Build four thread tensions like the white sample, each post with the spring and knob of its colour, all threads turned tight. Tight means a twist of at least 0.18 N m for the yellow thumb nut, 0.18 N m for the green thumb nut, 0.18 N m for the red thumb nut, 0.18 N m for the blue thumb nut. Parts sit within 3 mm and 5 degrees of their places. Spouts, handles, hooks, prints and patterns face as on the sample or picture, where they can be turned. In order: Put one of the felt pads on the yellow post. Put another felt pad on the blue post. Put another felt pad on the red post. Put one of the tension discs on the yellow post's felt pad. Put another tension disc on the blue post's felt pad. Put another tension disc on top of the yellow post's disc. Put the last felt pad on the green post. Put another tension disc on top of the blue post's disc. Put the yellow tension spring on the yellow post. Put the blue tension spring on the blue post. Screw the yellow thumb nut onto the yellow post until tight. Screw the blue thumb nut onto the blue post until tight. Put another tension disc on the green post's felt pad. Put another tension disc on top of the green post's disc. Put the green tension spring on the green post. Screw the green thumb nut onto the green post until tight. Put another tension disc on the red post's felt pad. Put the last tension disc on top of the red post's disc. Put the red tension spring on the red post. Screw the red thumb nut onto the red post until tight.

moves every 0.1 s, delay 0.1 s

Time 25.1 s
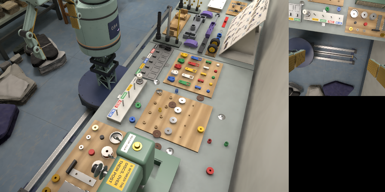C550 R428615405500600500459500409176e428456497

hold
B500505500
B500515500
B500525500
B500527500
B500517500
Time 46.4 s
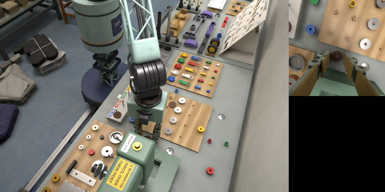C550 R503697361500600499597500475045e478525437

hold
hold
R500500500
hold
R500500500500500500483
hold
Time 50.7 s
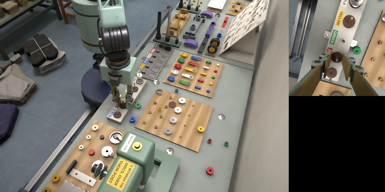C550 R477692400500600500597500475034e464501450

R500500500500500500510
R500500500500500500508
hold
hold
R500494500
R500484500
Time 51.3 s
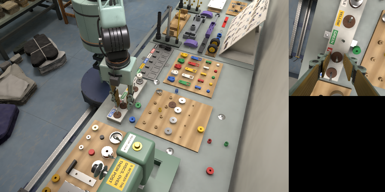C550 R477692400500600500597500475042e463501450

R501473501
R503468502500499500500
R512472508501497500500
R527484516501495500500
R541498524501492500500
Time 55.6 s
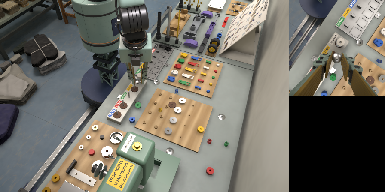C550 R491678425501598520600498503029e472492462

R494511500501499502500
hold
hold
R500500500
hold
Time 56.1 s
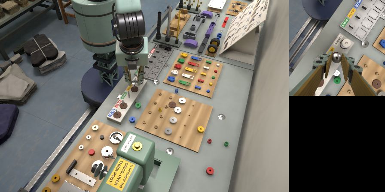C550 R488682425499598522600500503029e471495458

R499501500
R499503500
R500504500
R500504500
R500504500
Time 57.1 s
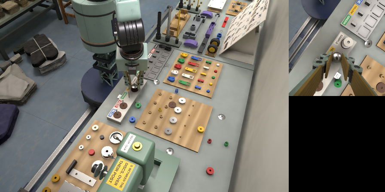C550 R488689425499598522600500504029e472499455

R500504500
hold
hold
R500500500500500500513
hold
hold
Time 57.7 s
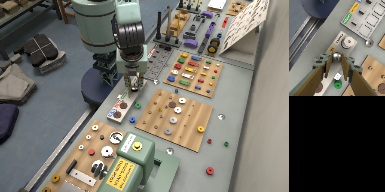C550 R488690425499598522600500503032e472501453

hold
R500498500
R500489500
R501478501500502500500
R504471503499509502500
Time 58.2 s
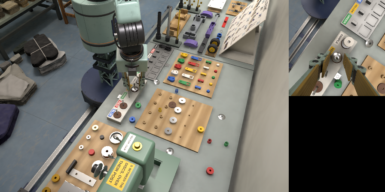C550 R488689425499598522600500503042e472499454

R508471505499517504500
R514479508498526505500
R517490511497532506500
R520497512497535507500
R519499512497535506500
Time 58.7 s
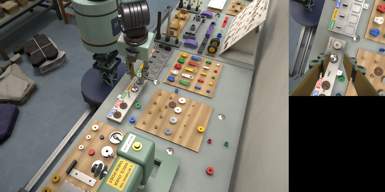C550 R493677428500598517594506466042e473489465

R517500510497535505500
R516500510497535504500
R517502509497534503500
R516503509497534503500
R515504509497534503500
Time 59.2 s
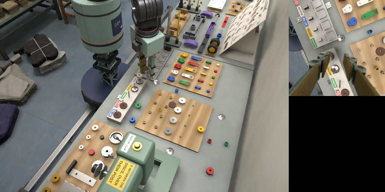C550 R504677435500599511547509412042e482486472

R515504510497534502500
R515505510497534502500
R515507509497533502500
R515511508497532501500
R513514508497532500500
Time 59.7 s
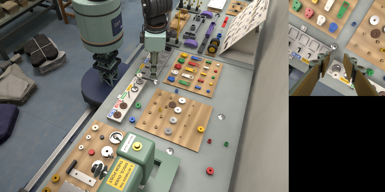C550 R512680440499600505485504401042e490487475

R510517506497530500500
R507519504498525500500
R504517503498519500500
R502509501499510499500
hold
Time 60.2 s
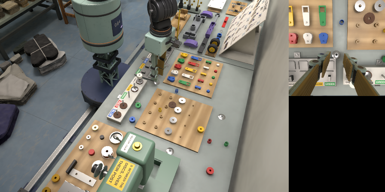C550 R516689442499600500443500418042e496492473

hold
hold
R500510500500496500500
R501519500500493500500
R501521499500494500500
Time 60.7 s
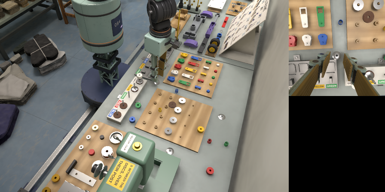C550 R516690442500600500443500418042e496493472

R500514500
R500509500
R500507500
hold
R500501500
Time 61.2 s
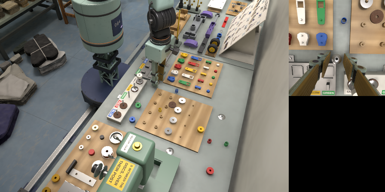C550 R516698442500600500448500415042e499500468

hold
hold
R500500500500500500483
hold
hold
hold
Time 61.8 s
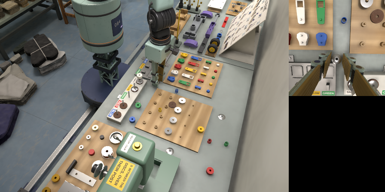C550 R516698442500600500448500415030e499500468

hold
hold
R500488500
R499476499
R495469495500499500500
R489472487500497499500
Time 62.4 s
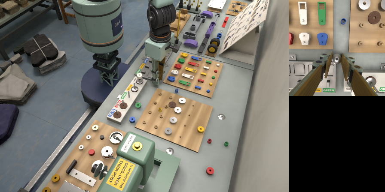C550 R516691442501600499448500415030e495493472

R478477474500494497500
R468482463500491495500
R464489459500490494500
R465491461499489494500
R466493462497489495500
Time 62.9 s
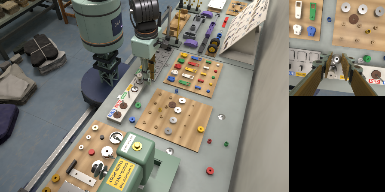C550 R504682427508600501459504409030e479488468

R466493461496488495500
R464494459496488494500
R462495455496487494500
R461497454496488494500
R462500457496490495500
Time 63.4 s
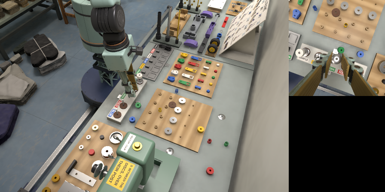C550 R483678402521598500484503401030e452492456

R467504462496492496500
R479510474497495497500
R489512486497498499500
R496508496
R500502500
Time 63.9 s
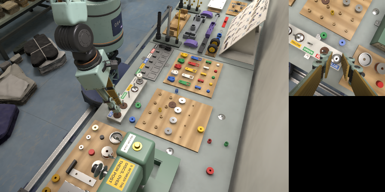C550 R470682387527596499495501400030e442499449

R501500501500500501500
hold
hold
R500501500
R500503499
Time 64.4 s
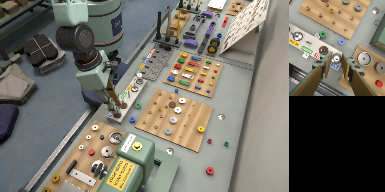C550 R470682388526596499495500400030e443499449

R500504499
R500504500
R500504500
R500506500
R500512500
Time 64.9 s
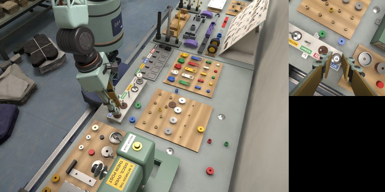C550 R470684387526596499495500400030e443500447

R501516500
R501514500
R500509500499500500500
hold
R500502500
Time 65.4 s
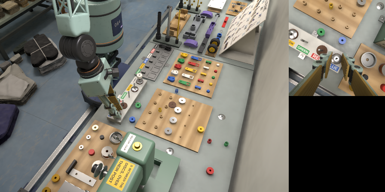C550 R471690387526596499495500400029e443504444

hold
hold
R500500501500500500512
hold
hold
hold
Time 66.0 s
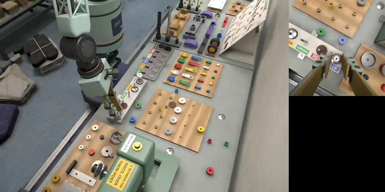C550 R471690388526596498495499400034e443504444

R500498500
R500489500
R500478500
R505472500
R513474501501500501500
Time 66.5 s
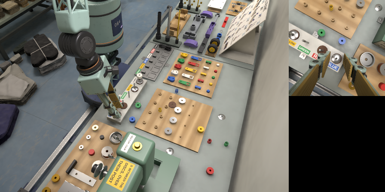C550 R471684388527596498495499400042e443499449

R531485503501499503500
R548495505500498505500
R558504506500498507500
R560508507500498508500
R560511507500498508500
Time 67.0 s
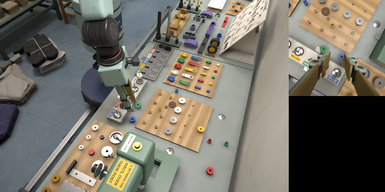C550 R492679390518598499497500400042e464498454

R560512507500498507500
R560512506500498507500
R559513506500498506500
R554513506500499505500
R547512506499499504500
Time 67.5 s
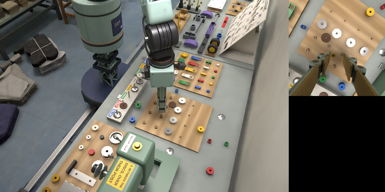C550 R525686394503600500501500400042e492507456

R535511504499499502500
R522510503
R509505501
hold
hold
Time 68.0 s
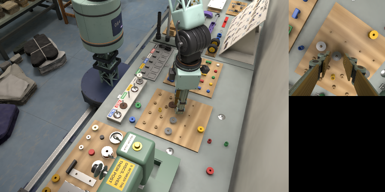C550 R538691396499600500502500400042e501512457

hold
R500506500500496500500
R500511500500493500500
R500511500500494500500
R499507501
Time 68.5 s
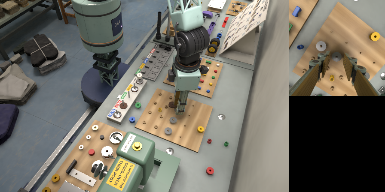C550 R538693396500600500507500400042e502513456

hold
R500501500
hold
hold
R500500500500500500484
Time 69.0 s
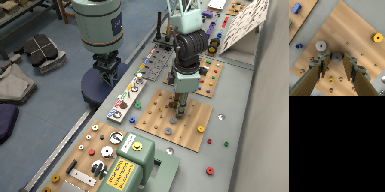C550 R538695396500600500510500400042e502515456

hold
hold
hold
hold
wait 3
R500491500
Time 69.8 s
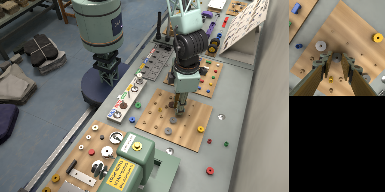C550 R538695396500600500510500400030e502515456

R498482502
R487480509500499500500
R474486516501497500500
R462487522501494500500
R454487527501492500500
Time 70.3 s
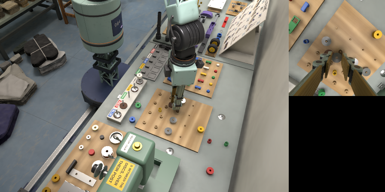C550 R532688400500600499512499401030e497507459

R451487530501492501500
R451488530502491502500
R451489530502491502500
R451491529502492502500
R455494527502493502500
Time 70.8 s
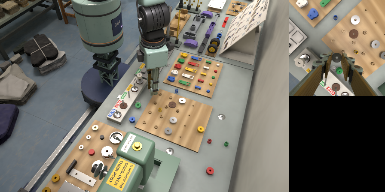C550 R506681415502600498527498404030e481492466

R462497523502494502500
R473502516502496502500
R484506510
R494506504
hold
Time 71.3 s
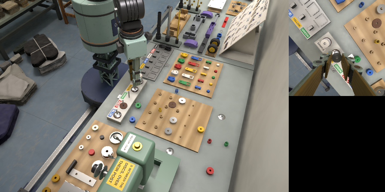C550 R488680425501600499536499407030e471486468

R500500500
hold
hold
hold
R501501499
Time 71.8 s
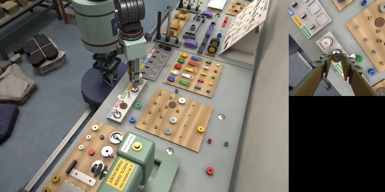C550 R488681426500600500536500407030e472487467

R501502499
R501503500
R500504500
R500505500
R500506500
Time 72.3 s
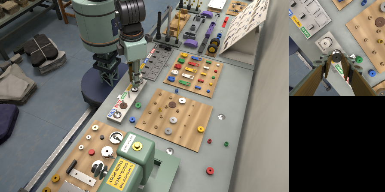C550 R488682426500600500536500407030e472488466

R500508500
R500512500
R500514500
R500513500
R500510500
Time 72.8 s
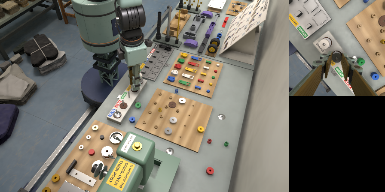C550 R488688426500600500536500407029e474492462

R500507500
R500504500
hold
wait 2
R500500500500500500513
hold
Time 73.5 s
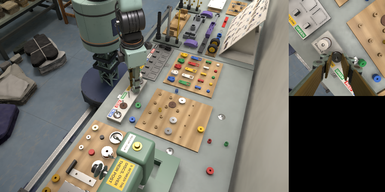C550 R488691426500600500536500407029e475494460

hold
hold
hold
hold
R500494500
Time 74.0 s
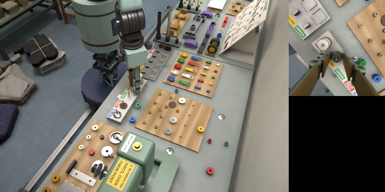C550 R488691426500600500536500407042e475494460

R500484500
R501475500500499500500
R503471499500498500500
R514477493500494500500
R530489486500488500500
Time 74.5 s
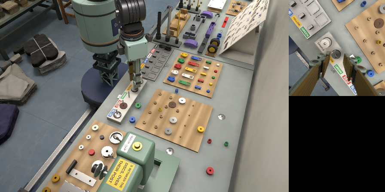C550 R489680425500600499538499408042e472487467

R544502480501482501500
R550509478501477501500
R552513476500475500500
R552517476499474499500
R549518478499476498500
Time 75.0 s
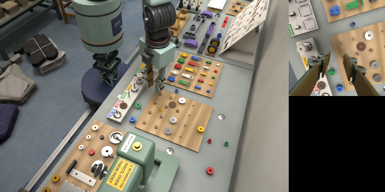C550 R514682414498600501570502429042e486494466

R544517480499480498500
R535514484499486498500
R524513489498491497500
R513509495498495497500
R505504498
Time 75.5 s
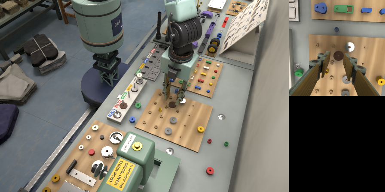C550 R532690406499600501588502452042e499506461

hold
hold
hold
R499502498500496500503
R499503497500493500500
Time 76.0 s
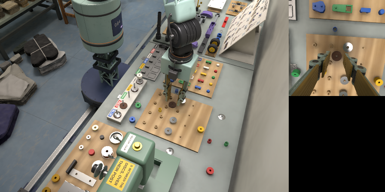C550 R533691406500600500588500453042e499507461

R499507498500495500500
R499509500
R500511500
R500509500
R500506500
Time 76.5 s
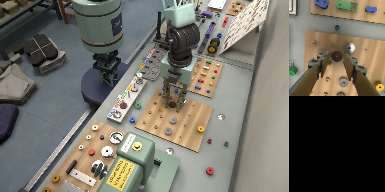C550 R533695405500600500591500458045e500510459

R500504500
hold
hold
hold
R500500500500500500482
hold
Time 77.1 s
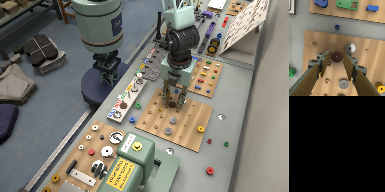C550 R533696405500600500591500458045e501511458

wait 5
R500500500500500500504
hold
hold
hold
hold
R500491500
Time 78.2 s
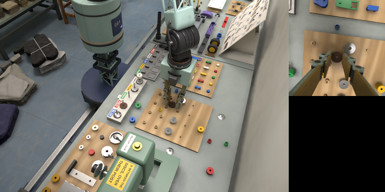C550 R532696405500600500591500458034e501511458

R499482500
R492478502
R482482504
R467484506
R454485507
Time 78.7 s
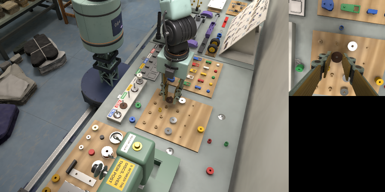C550 R527688406500600499591499459034e497504461

R448486508
R446487509
R446488508
R447489508
R452492508
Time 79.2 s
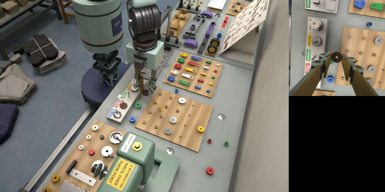C550 R499680410502600499591498458034e478493463

R459496507
R471502505
R483506503
R493506501
hold
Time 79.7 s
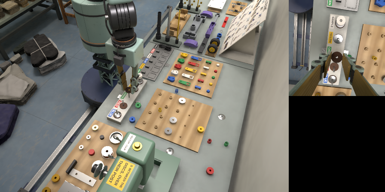C550 R482680413501600500591499458034e466489463

hold
hold
R500501500
R500503500
R500504499
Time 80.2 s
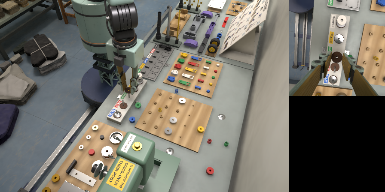C550 R482681413500600500591500458034e467490462

R500504499
R500504500
R500506500
R500511500
R500515500
